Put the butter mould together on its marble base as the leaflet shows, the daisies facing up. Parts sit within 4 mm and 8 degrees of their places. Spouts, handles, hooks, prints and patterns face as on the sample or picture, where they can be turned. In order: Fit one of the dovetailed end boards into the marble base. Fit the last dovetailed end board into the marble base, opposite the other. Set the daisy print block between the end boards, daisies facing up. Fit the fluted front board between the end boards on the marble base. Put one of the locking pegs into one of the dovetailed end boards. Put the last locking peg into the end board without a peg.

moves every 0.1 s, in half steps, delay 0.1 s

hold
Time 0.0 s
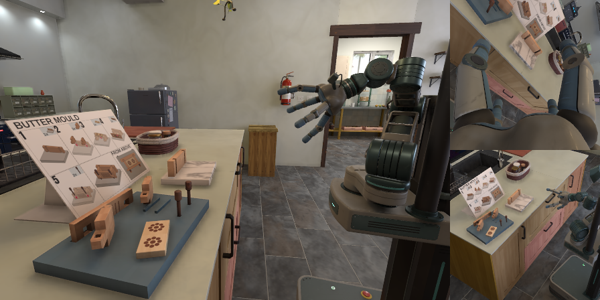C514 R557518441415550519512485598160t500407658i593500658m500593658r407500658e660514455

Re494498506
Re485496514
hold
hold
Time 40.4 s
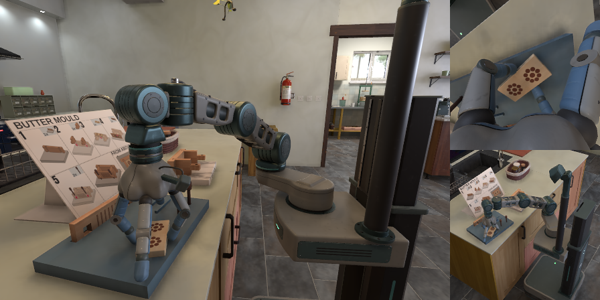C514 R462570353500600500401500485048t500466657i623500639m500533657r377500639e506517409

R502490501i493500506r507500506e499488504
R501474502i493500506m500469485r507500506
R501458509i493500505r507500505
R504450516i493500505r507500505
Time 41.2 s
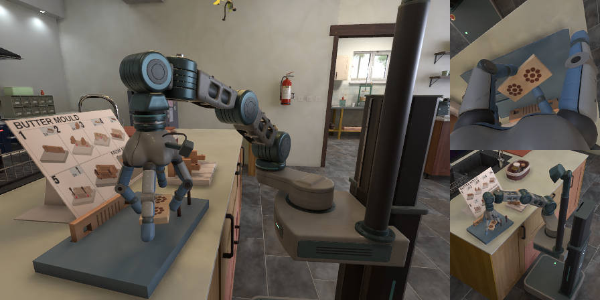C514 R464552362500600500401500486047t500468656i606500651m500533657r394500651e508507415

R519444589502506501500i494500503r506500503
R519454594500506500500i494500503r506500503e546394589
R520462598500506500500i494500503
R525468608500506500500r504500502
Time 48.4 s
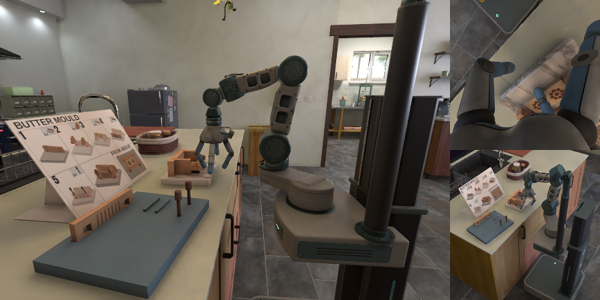C514 R486568467500600500400500506060t500461658i625500638m500539657r376500638e554481456

R464500502
R475500501
R487500500
hold
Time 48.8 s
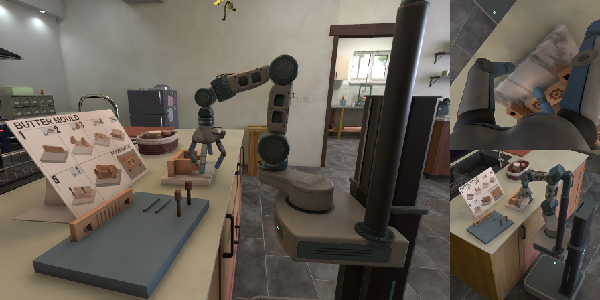C514 R480568468500600500400500506060t500461658i625500638m500539657r376500638e548481456

hold
hold
R506482500t500513500m500489501
R511462497
R501442482501500504500t500506499m500489500e527504502
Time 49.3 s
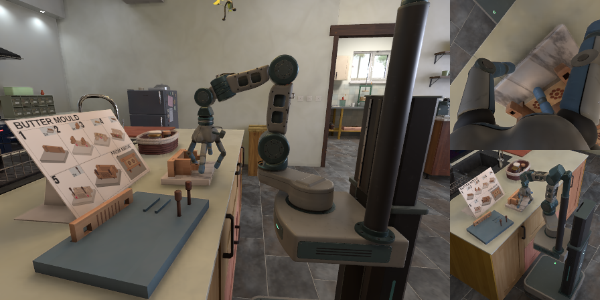C514 R481566468499600500400499507049t500467658i625500638m500535658r376500638e551481456

R485430462499500510500t500504500
R468432442498502520500t500504499i499500501m500496498r501500501
R456444424498504527500t500508498i497500503m500493497r503500503
R451458414498506529500t500501500i499500500m500499500r501500500
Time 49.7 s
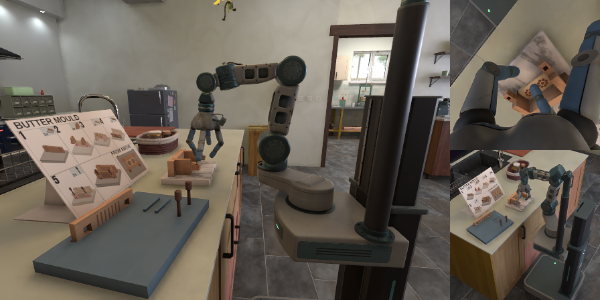C514 R476552459489599500401489508033t500474657i624500638m500527657r376500638e556483455

R448466411498506527500
R447474408497504522500t500497501
R445478408497504518500i501500499r499500499
R443484407498506514500t500499500
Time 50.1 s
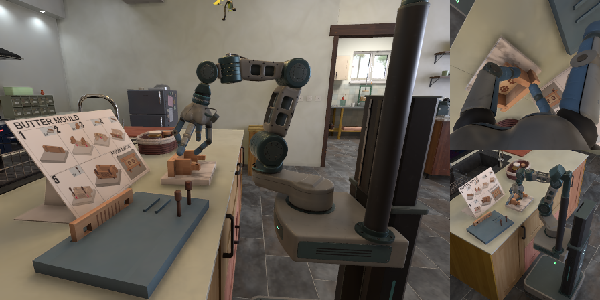C514 R465545439471596499405472512032t500474657i623500639m500526657r377500639e553484453

R443488407498506508500
R441492405499504504500
R441494407498504499500
R443498405497504495500
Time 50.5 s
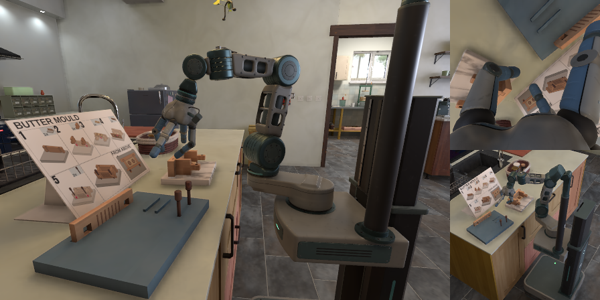C514 R452543420467594499407468516033t500474657i624500638m500526657r376500638e538481444

R443502407499504491500
R441508407500504485500
R441512407500506481500
R438520408499506477500
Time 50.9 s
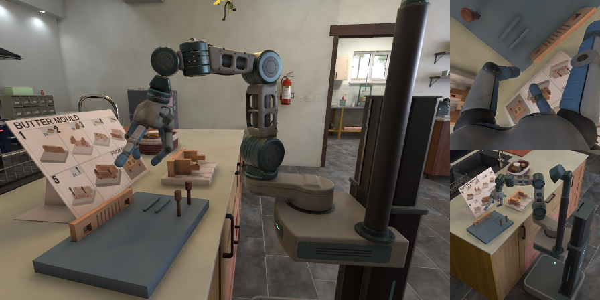C514 R442543402474597500405475519033t500474657i624500638m500526657r376500638e523481431

R442526411499504475500
R445538418499504475500
R455544430500504479500
R468540455500502487500e432560475
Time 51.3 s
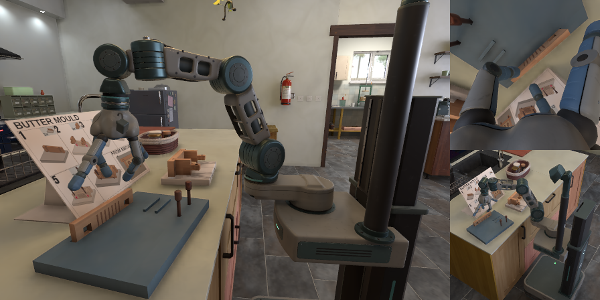C514 R429550381495600500403495524033t500474657i624500638m500526657r376500638e495493409

R482532476500500494500e456550505
R493516496499500498500e478530512
R497504497e491514508
Re498508501
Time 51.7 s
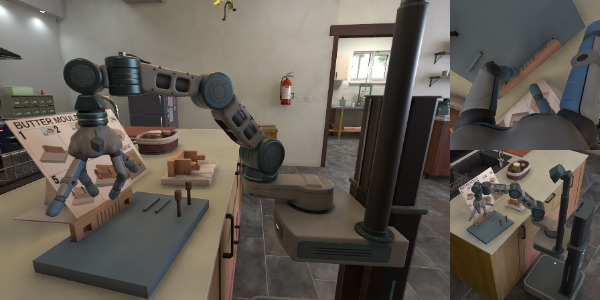C514 R425556377500600500403500524033t500474657i624500638m500526657r376500638e489499409

hold
hold
hold
hold
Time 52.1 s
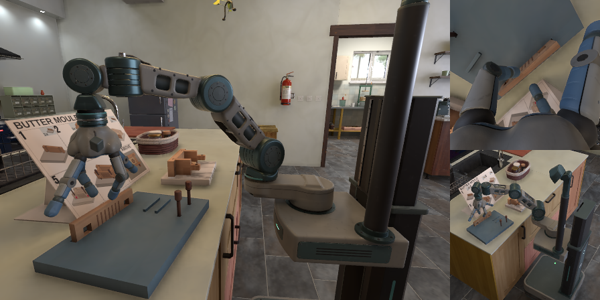C514 R425556376500600500403500524033t500474657i624500638m500526657r376500638e489500409

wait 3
R499510502
R501522502
R501532502
R502536501
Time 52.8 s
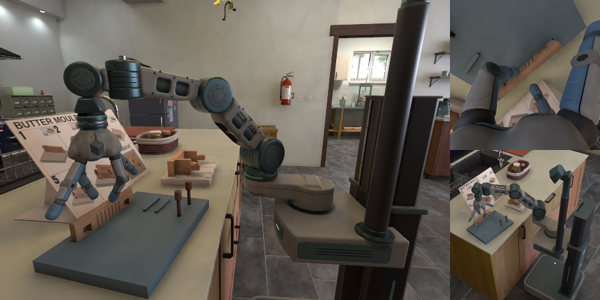C514 R426560377500600500403500524033t500474657i624500638m500526657r376500638e488503411

R502532501
R502524501
R500512500
R500504500
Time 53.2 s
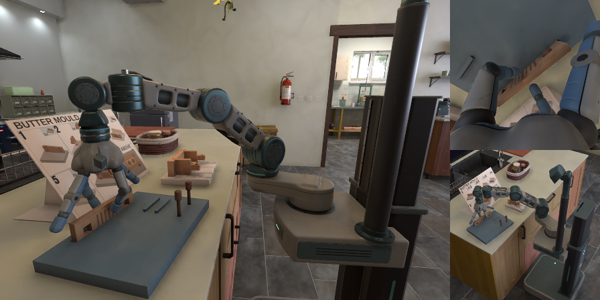C514 R426566377500600500403500524033t500474657i624500638m500526657r376500638e487509413

hold
hold
Rt500505500m500496500
hold
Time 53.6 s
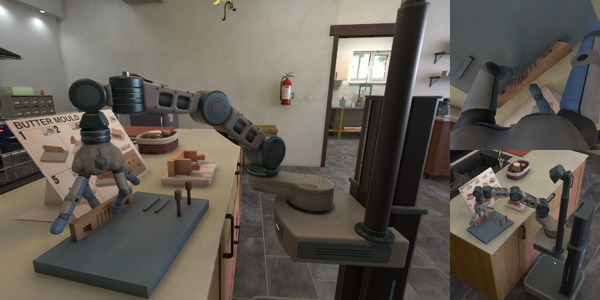C514 R426566377500600500403500524032t500475657i624500638m500525657r376500638e487509413

Rt500505500m500496500
Rt500505500m500496500
Rt500505500m500496500
Rt500505500m500496500
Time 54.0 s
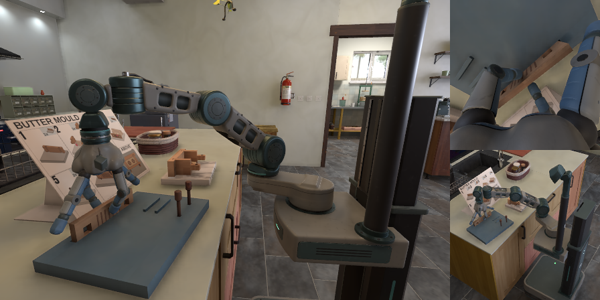C514 R426566377500600500403500524020t500481657i624500638m500520657r376500638e487509413

Rt500505500m500496500
Rt500505500m500496500
Rt500505500m500496500
Rt500501500m500498500
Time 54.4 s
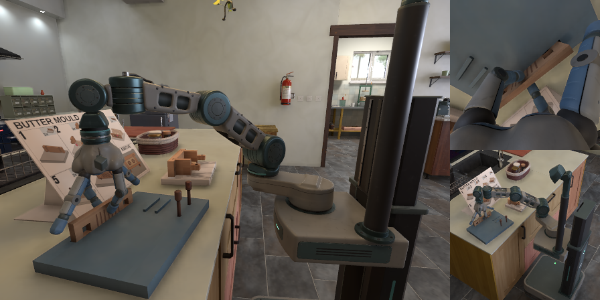C514 R426566377500600500403500524012t500486658i624500638m500517657r376500638e487509413

Rt500507496i499500501m500489495r501500501
Rt500515491i496500504m500478487r504500504
Rt500520487i493500506m500470480r507500506
Ri493500506m500471480r507500506
R500490500t500519488i493500506m500471480r507500506
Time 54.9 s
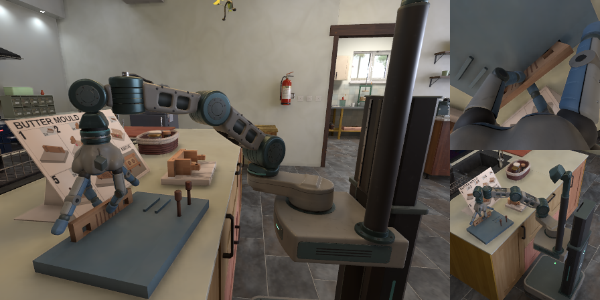C514 R426566377500600500403500524007t500489656i619500642m500515657r381500642e487510413

R500470500i493500505r507500505
R503448505i493500505r507500505
R507432511501500504500e532422478
R511424518500500508500i493500504r507500504e547414468
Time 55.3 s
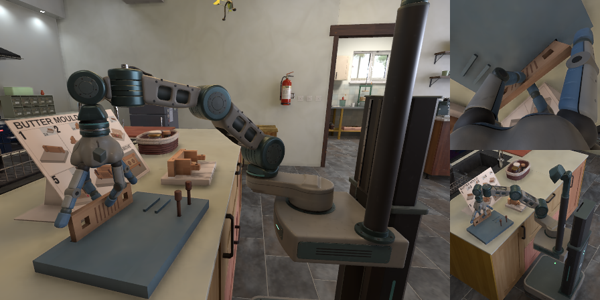C514 R426558378500600500403500524007t500489656i611500649m500515657r389500649e490500411

R527420533501498517500e579414487
R541422557501496525500t500518489i494500503r505500503e605424520
R552428577501496530500i493500504r507500504e614440552
R556440584503496526500
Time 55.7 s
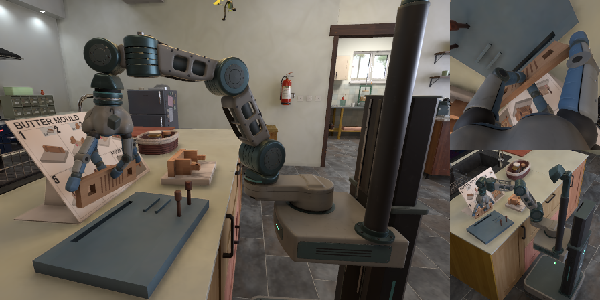C514 R430543384488599499403489523007t500489656i608500651m500515657r393500651e503487412

R556454590502496521500
R557462593503494518500i492500504r506500503
R558470597502494513500
R559478595503496509500
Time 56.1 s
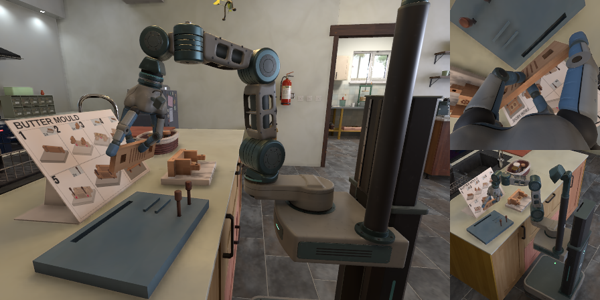C514 R443531405470595499406471519007t500489656i607500651m500515657r394500651e530481431

R560486598503496505500m500470480r507500504
R560492598501496502500
R557500599502496499500
R557506599502496492500
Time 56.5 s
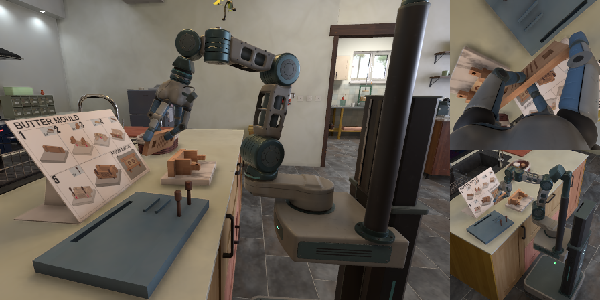C514 R454529423466594499407466516007t500489656i607500651m500515657r394500651e544483440

R558514597502496488500
R556522597502496486500
R555530594501496482500
R552538589503494478500
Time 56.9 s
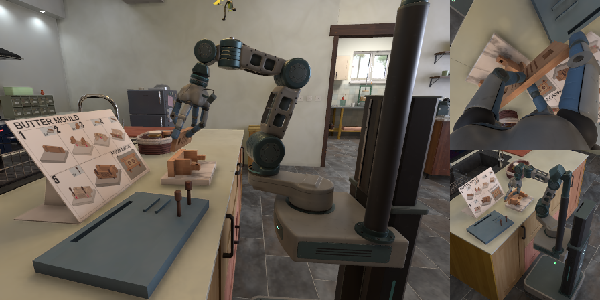C514 R468533446473596500404474511007t500489656i607500651m500515657r394500651e556484452

R551552587502494473500
R545564579501496471500
R535576563501498475500
R526580546501498482500
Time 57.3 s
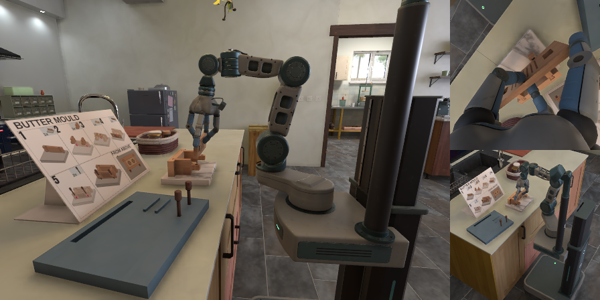C514 R479545463492600500401492508007t500489656i607500651m500515657r394500651e555482454

R515568526502498488500
R507548512
R501526502501500498500
R500510500
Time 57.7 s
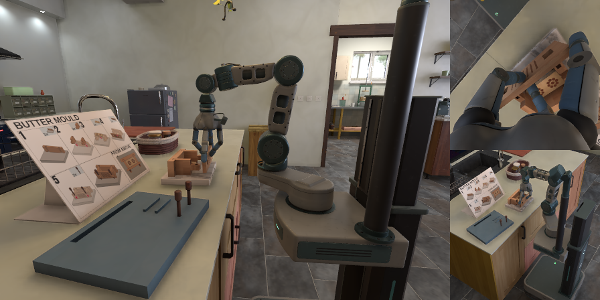C514 R482558469500600500400500506007t500489656i607500651m500515657r394500652e552482455

hold
hold
hold
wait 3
R496506499501500504500
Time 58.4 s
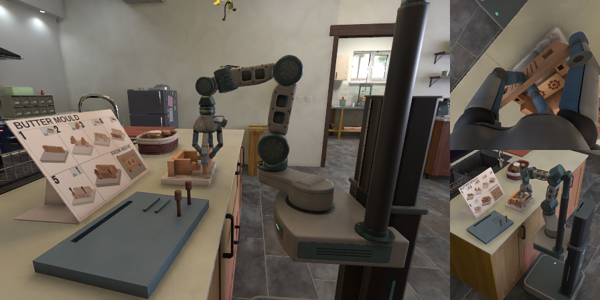C514 R482558468500600500400500506007t500489656i607500651m500515657r394500651e552482455

R490512497500500508500
R488510498
R487504500
R485500500
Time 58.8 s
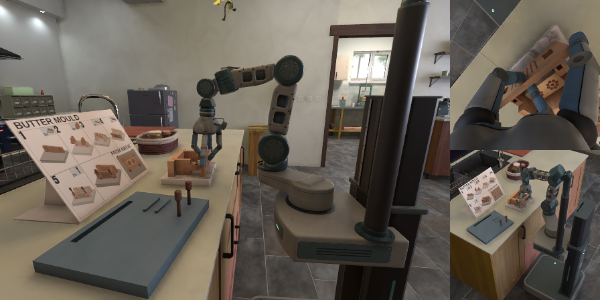C514 R480560468497600500400497506007t500489656i607500651m500515657r394500652e552482455

R485498500t500517490m500470479r506500503
R481500500
R477500501
R474500503r507500504
